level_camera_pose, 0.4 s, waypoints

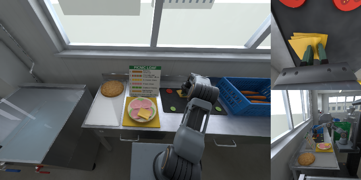R 448 626 557, 0 100 3, 18 3 -98, 18. Base. Camera 648, 0 72 70, 100 0 0
R612656389500600503518503402018 B500500500

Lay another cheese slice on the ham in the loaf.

R612657391500600503518503402006
